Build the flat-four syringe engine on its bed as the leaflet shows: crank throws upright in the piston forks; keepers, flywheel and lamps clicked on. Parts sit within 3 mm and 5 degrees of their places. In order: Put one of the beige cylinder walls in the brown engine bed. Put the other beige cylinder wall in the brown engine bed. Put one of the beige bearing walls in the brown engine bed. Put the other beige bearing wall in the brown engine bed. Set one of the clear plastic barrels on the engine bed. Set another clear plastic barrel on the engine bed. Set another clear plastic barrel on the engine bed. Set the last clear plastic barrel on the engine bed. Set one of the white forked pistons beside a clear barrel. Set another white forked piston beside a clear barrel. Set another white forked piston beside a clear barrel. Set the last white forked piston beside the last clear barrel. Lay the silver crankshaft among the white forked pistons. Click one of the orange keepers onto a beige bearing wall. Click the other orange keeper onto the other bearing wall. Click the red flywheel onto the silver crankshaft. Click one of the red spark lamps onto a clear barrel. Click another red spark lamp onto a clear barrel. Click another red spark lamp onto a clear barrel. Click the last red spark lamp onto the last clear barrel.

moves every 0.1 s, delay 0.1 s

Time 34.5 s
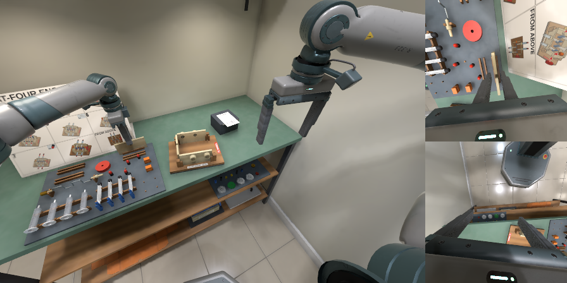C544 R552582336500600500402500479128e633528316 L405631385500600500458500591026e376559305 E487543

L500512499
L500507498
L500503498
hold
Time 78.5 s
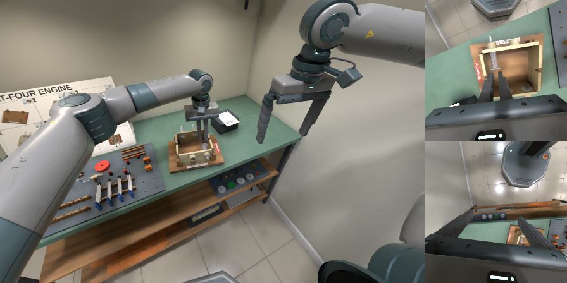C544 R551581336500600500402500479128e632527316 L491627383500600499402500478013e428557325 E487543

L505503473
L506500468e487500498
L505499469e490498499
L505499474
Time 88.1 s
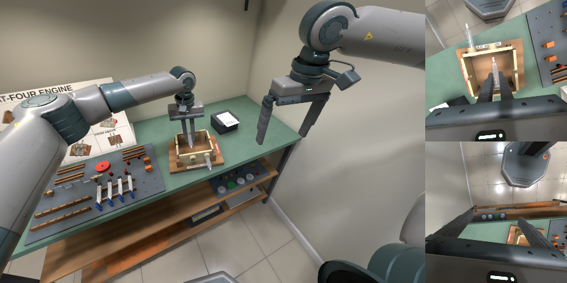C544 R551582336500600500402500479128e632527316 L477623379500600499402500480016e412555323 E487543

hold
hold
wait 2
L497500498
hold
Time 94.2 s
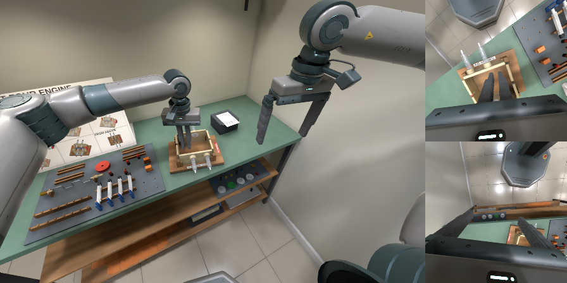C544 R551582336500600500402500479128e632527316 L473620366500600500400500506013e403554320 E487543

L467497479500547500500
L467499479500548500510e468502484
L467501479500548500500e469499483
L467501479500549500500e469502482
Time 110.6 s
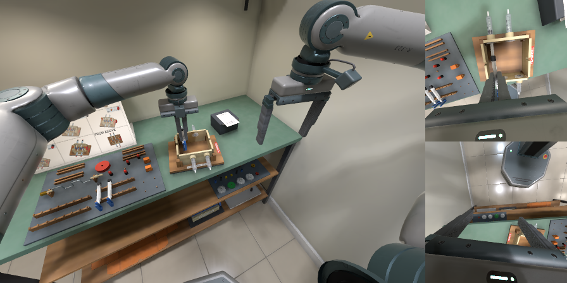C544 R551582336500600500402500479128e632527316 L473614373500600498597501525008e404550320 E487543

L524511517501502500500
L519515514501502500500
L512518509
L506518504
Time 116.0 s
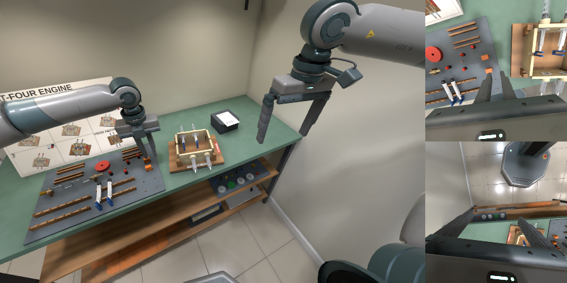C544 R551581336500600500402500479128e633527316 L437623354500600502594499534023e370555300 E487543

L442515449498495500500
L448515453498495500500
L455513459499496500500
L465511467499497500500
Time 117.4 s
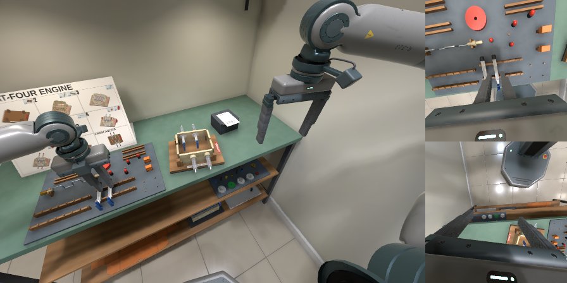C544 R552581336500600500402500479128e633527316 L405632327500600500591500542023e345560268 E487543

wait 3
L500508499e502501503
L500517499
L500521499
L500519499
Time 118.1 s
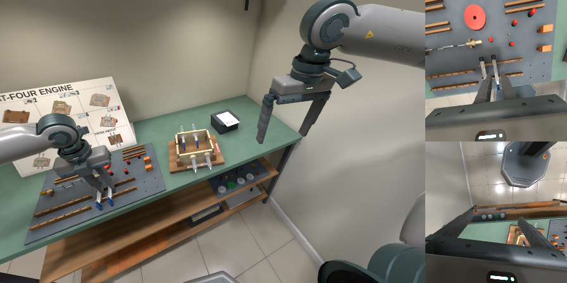C544 R551581336500600500402500479128e633527316 L405635327500600500591500542023e345561268 E487543

L500512499
L500507499
hold
hold
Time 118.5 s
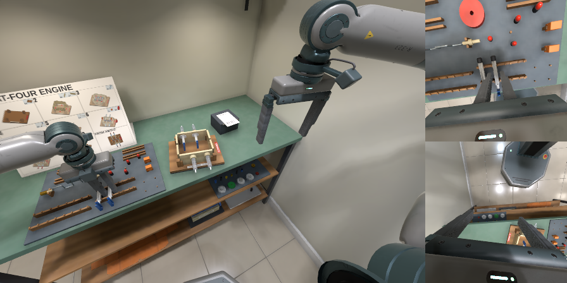C544 R552581336500600500402500479128e633527316 L405640327500600500591500542023e345563268 E487543

hold
L500500499500499500477
hold
hold
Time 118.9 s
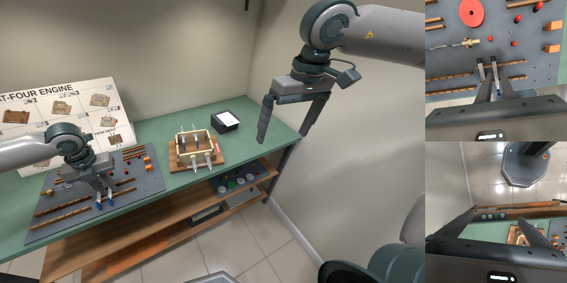C544 R552581336500600500402500479128e633527316 L405640327500600500591500542009e345563268 E487543

L500499499
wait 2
L500488499
L501477500
L506469503500495500500
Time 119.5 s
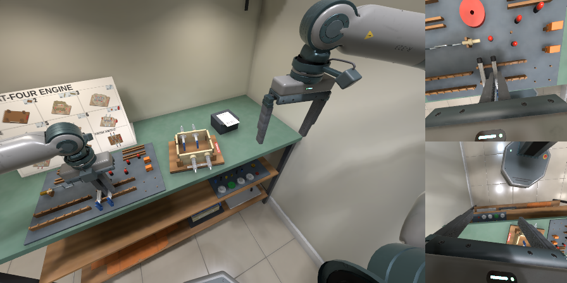C544 R552581336500600500402500479128e633527316 L405640327500600500591500543008e345563268 E487543

L512470506500489500500
L520472513500480500500
L528475518500473500500
L537477524500464500500e525488541
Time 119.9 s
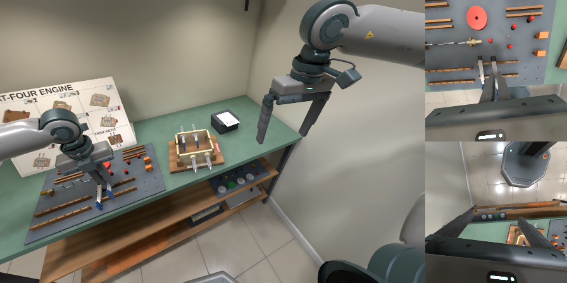C544 R552581336500600500402500479128e633527316 L409630330500600500585500553008e347559271 E487543

L544480528500458500500e531488546
L548482531500454500500
L550485532500452500500
L550487532500451500500
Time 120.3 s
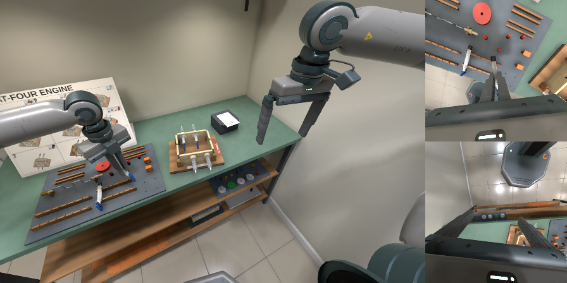C544 R551582336500600500402500478128e633527316 L421624338500600500557500582008e356555286 E487543

L550489532501451500500
L549490532501451500500e544494540
L549492532501451500500e545493537
L549493532501451500500e549492536
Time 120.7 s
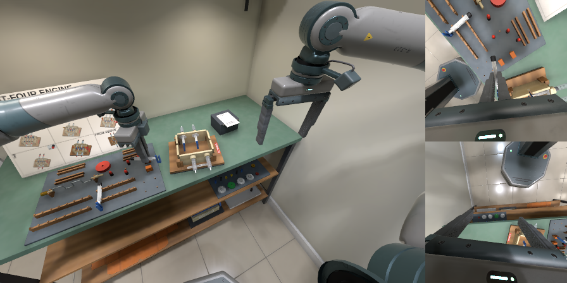C544 R551582336500600500402500479128e633527316 L440619350500600499494501600008e371554301 E487543

L550495532501451500500
L550496532501451500500
L549497532501451500500
L549499532501451500500
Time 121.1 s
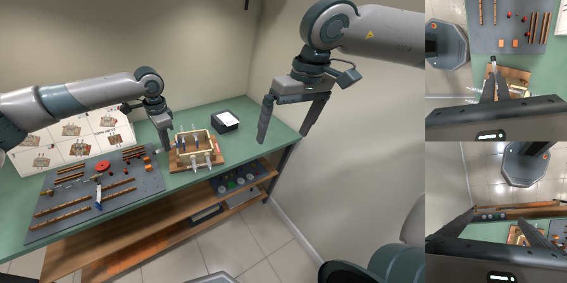C544 R551581336500600500402500479128e632527316 L458617362500600499438500579008e389551313 E487543

L549500531501451500500
L547502531502452500500e556501520
L545503529502455500500e556499517
L539506526502460499500
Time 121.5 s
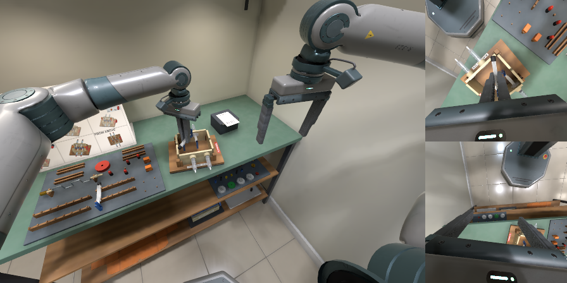C544 R551581336500600500402500479128e632527316 L476617373499600499405500531008e409551321 E487543

L533508522501466499500
L524510517501474499500
L517511511501482500500
L509508505
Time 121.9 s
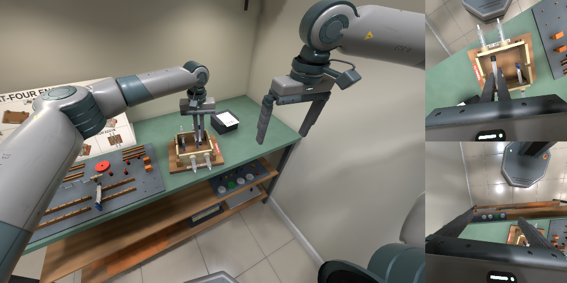C544 R551582336500600500402500479128e632527316 L487619381500600499400500491008e424552325 E487543

L503503501501496500500
hold
hold
hold
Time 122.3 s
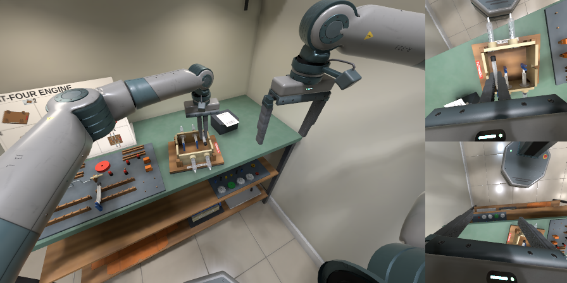C544 R551582336500600500402500479128e632527316 L491622383500600500402500479008e427553326 E487543

hold
hold
hold
L499499498
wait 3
L499509499
L498519498
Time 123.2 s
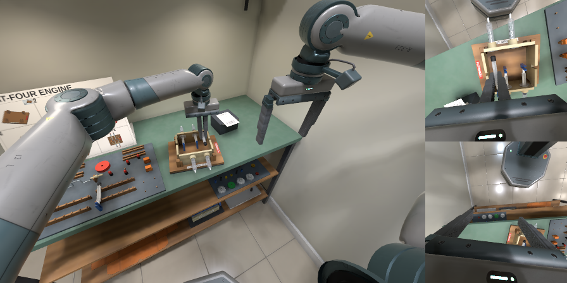C544 R551582336500600500402500479128e632527316 L491622383500600500402500479008e427553325 E487543

L498526498
L499524497
L500516495
L501507493
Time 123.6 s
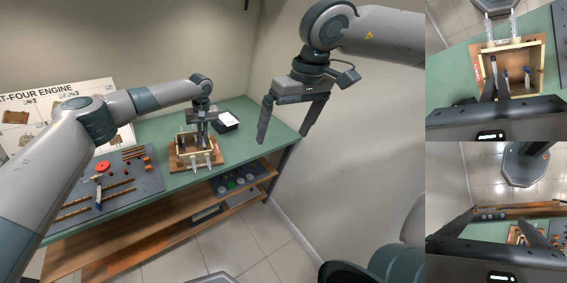C544 R551582336500600500402500479128e632527316 L491631383500600500402500479008e427558325 E487543

L501501492
L501499492
L501499492
L501499492e498498499
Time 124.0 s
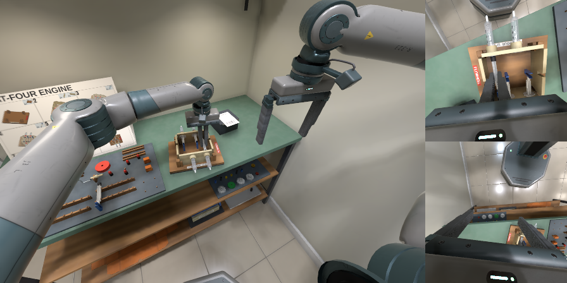C544 R551582336500600500402500479128e632527316 L491632381500600501402500479008e426560325 E487543

L500499494
hold
hold
hold
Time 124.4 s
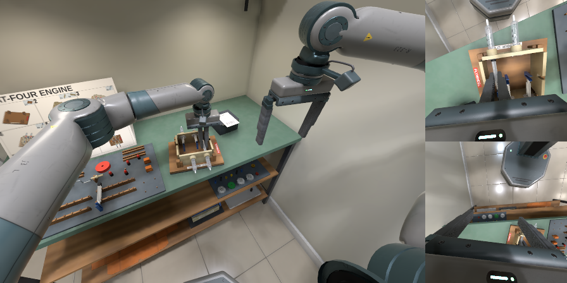C544 R551582336500600500402500479128e632527316 L491632379500600500402500479008e425559325 E487543

L501499491499500500500
L503500483
L504500477498500499500
L504500477498500499500
L503500484
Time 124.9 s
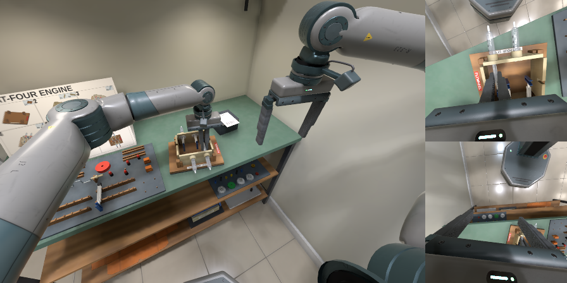C544 R551582336500600500402500479128e632527316 L492633375500600499402500479008e423560325 E487543

hold
L500500497499500500500
hold
hold
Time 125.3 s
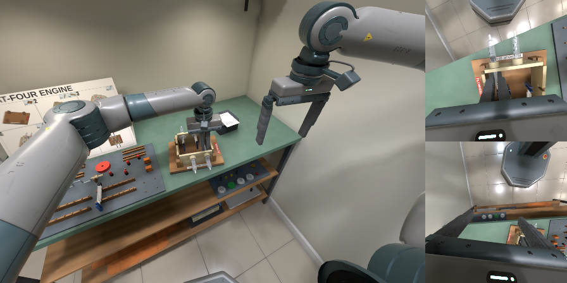C544 R551582336500600500402500479128e632527316 L493633371500600498402500478008e422560325 E487543

L499499498500500500511
hold
hold
hold
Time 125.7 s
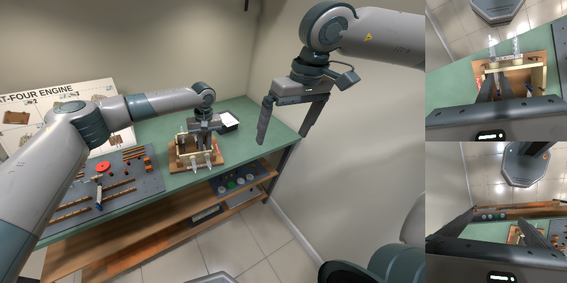C544 R551582336500600500402500479128e632527316 L493633371500600497402500478019e422560325 E487543

L499497499
L499487499
L499476499500501500500
L494471496500505500500
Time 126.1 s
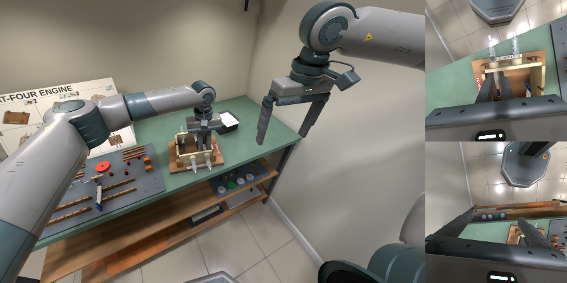C544 R551582336500600500402500479128e632527316 L493631371500600497402500478019e422560325 E487543

L487473492500511499500e486483497
L477478488501519499500
L468483483501527499500
L458488478500536499500
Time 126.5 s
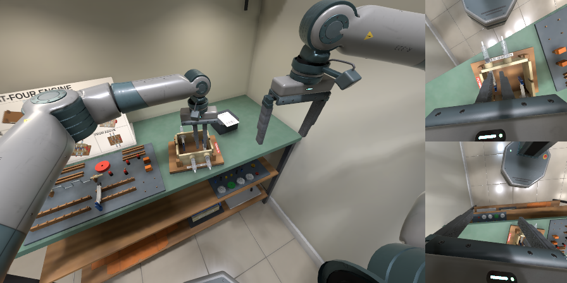C544 R551582336500600500402500479128e632527316 L489622369501600498401500490019e417553324 E487543

L450493474500543499500
L445497472500547499500
L444501470500548500504e447502477
L444503470500548500500
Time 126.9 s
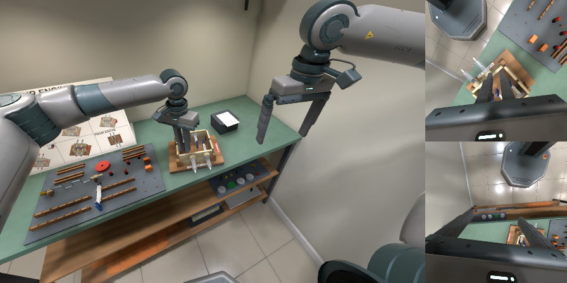C544 R551581336500600500402500479128e632527316 L473619361501600499407501538019e400553318 E487543

L444505470500548500500
L443506470500549500500
L443507470500549500500
L443508471500549500500
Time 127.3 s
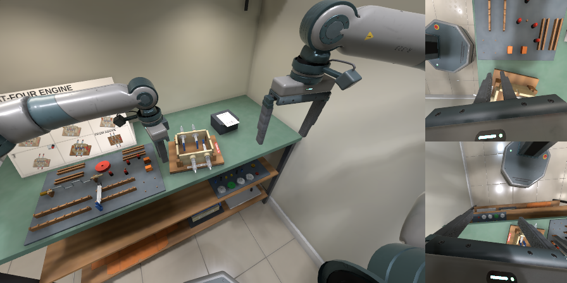C544 R551582336500600500402500479128e632527316 L451621350501600499451501587023e380554308 E487543

L444509471500549500500e455505461
L444510471500549500500e457503458
L444510470500549500500
L444510470500549500500
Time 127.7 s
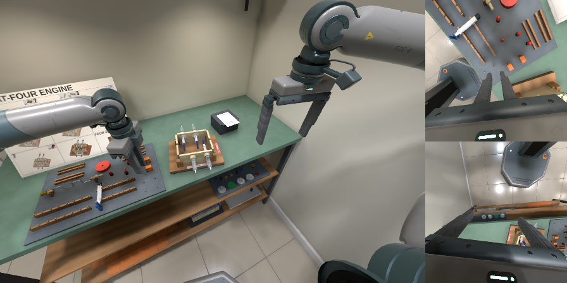C544 R552582336500600500402500479128e633527316 L434624342500600500501500600023e364556294 E487543

L444511470500548500500
L446511472500547500500
L449511473500545500500
L455510476500540500500
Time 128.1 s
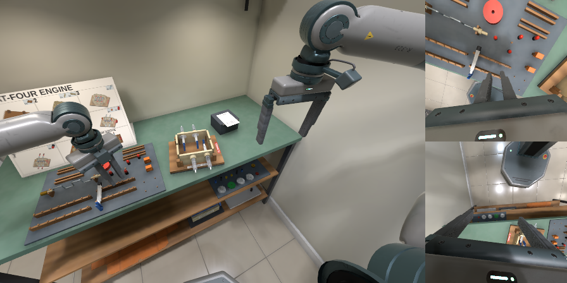C544 R552581336500600500402500479128e633527316 L412629331501600500562500579023e350558277 E487543

L461508479500534501500
L470506484500526501500e488498474
L479505489500519501500
L489502493500511500500
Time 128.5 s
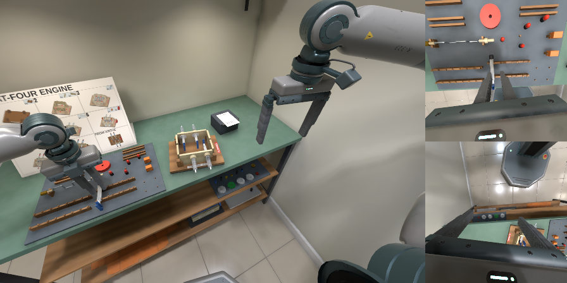C544 R552581336500600500402500479128e633527316 L399632325500600500588500548023e342559263 E487543

L495500497
hold
hold
hold
hold
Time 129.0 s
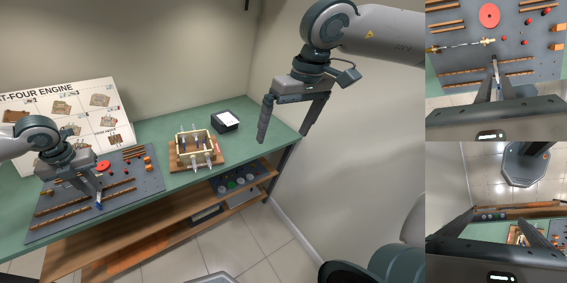C544 R552581336500600500402500479128e633527316 L397632324500600500591500542023e341558260 E487543

hold
L501499499
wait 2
L501508500
L501517500
L501521499
L500518499
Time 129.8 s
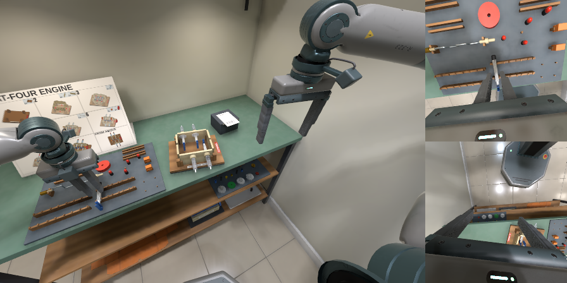C544 R551581336500600500402500479128e633527316 L397635324500600500591500542023e341560260 E487543

L500513499
L500507499
L500503499
hold
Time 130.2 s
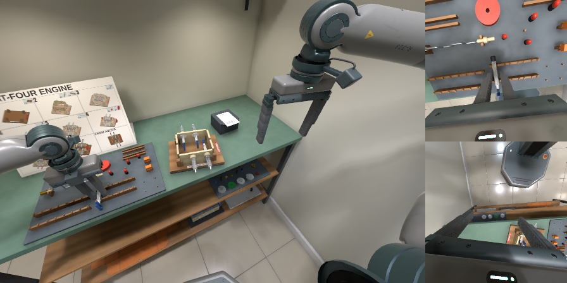C544 R552581336500600500402500479128e633527316 L397640324500600500591500542023e341562260 E487543

hold
L500499499500500500477
hold
hold
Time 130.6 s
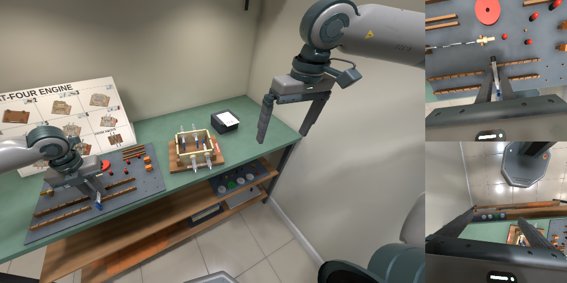C544 R552581336500600500402500479128e633527316 L397640324500600500591500542009e341562260 E487543

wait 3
L501489499
L502479500501499500500
L507473504501493500500
L515474510500485500500
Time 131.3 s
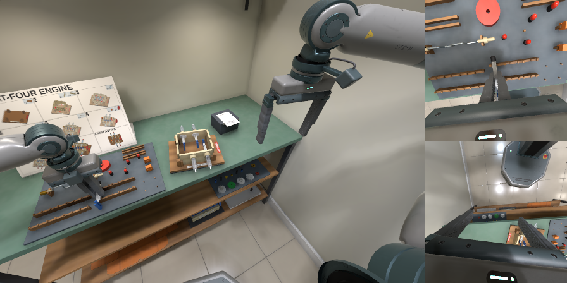C544 R552581336500600500402500479128e633527316 L397637324500600500590500543008e341561260 E487543

L526476518499473500500
L535478525499464500500
L541479529500457501500e525489548
L545480531501454500500
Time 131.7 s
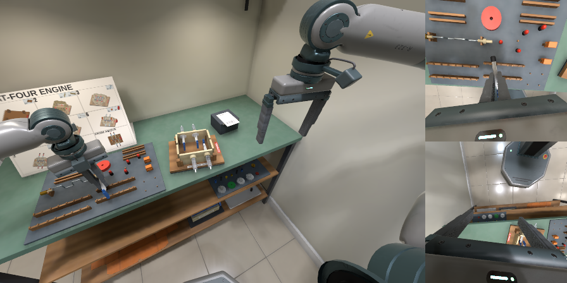C544 R552581337500600500402500479128e633527316 L405629329500600500575500566008e345558269 E487543

L545482531501452500500
L545484531501452500500
L545485531500452500500
L546487532500452500500
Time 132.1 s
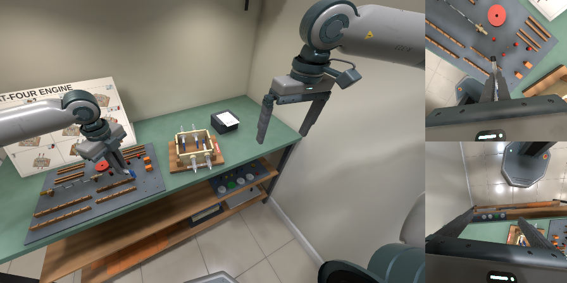C544 R552581336500600500402500479128e633527316 L420623340500600500527500596008e356555285 E487543

L546487532501452500500e541492542
L545488532501452500500e540492538
L545489531501452500500e542492536
L545491531501452499500e542494533
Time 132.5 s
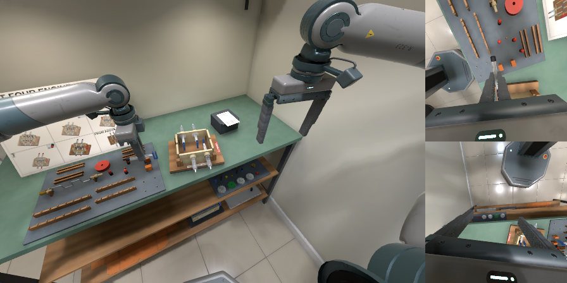C544 R552581336500600500402500479128e632527316 L436618352499600500470500595008e369552300 E487543

L545494531501452499500e545495532
L545493532501452500500
L544494532501451500500
L544497531501452500500
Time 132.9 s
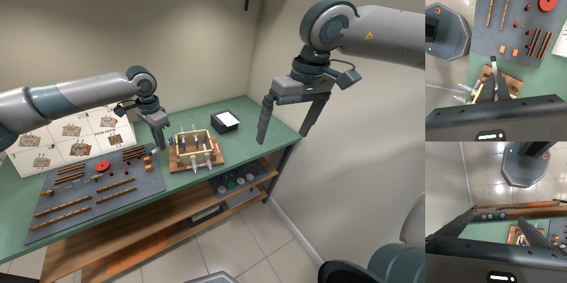C544 R551582336500600500402500479128e632527316 L451617362500600500427500568008e385550311 E487543

L542500530501454500500
L539503527501458500500
L532506523502464500500
L526510519502471499500e533504512
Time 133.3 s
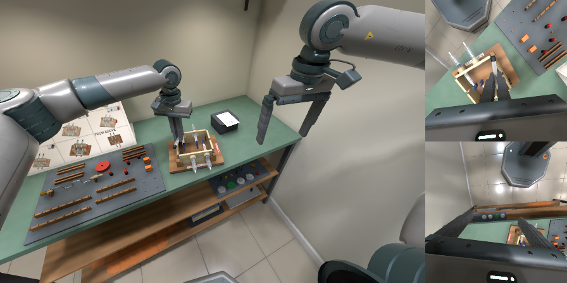C544 R551582336500600500402500479128e632527316 L468616374499600499401500511008e403550319 E487543

L518514513502479499500e523508508
L512515508501486499500e516509505
L506512503
hold
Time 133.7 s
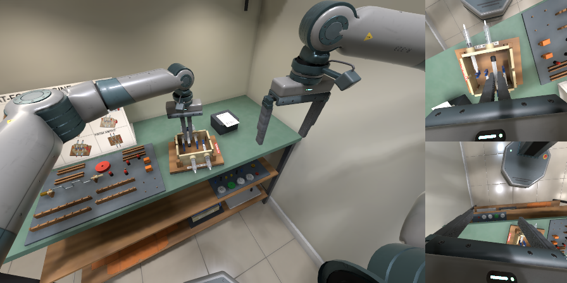C544 R551582336500600500402500478128e632527316 L476621379500600500402500481008e412553322 E487543

hold
hold
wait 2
L498499499
L498498499
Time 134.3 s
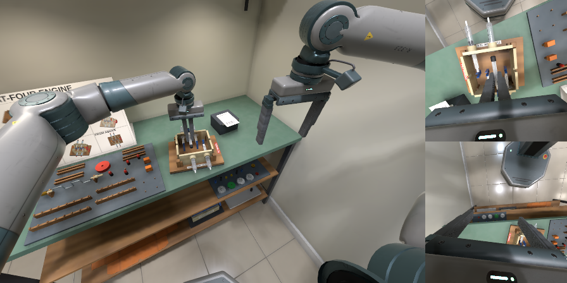C544 R551582336500600500402500479128e632527316 L476623380500600501402500479008e412554323 E487543

hold
hold
hold
L499509498
L499519498
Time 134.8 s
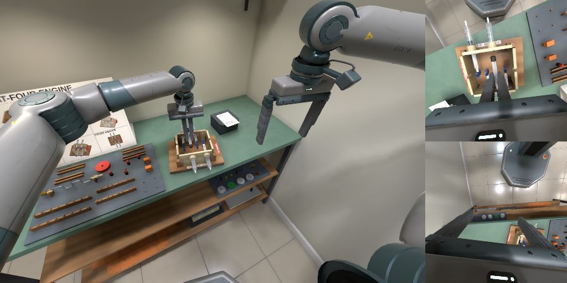C544 R551582336500600500402500479128e632527316 L476623380500600501402500479008e412554323 E487543

L499526498
L500524498
L500516496
L500507493
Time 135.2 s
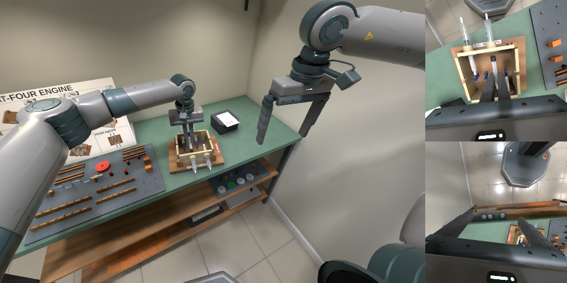C544 R551582336500600500402500479128e632527316 L476630380500600500402500479008e412558323 E487543

L501501492
L501500491
L501499491
L501499492
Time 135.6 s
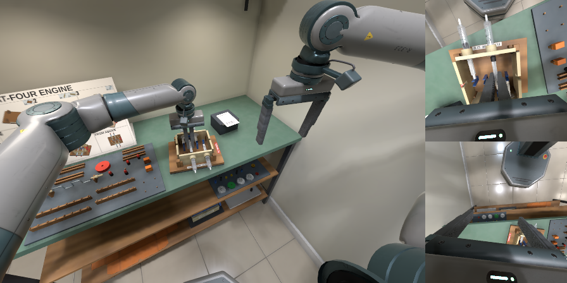C544 R551582336500600500402500479128e632527316 L476632378500600501402500479008e411560322 E487543

L501499494
hold
hold
hold
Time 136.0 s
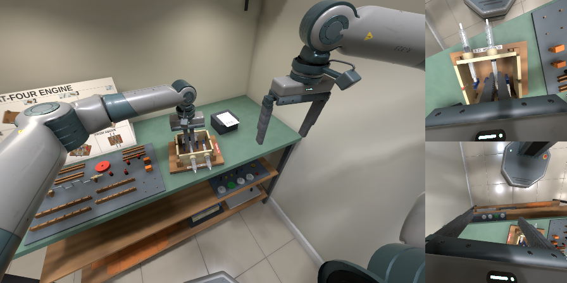C544 R551582336500600500402500479128e632527316 L477632376500600501402500479008e410560322 E487543

L501499491499499500500
L503500483498499500500e499499500
L504500477498500500500
L504500478498500500500
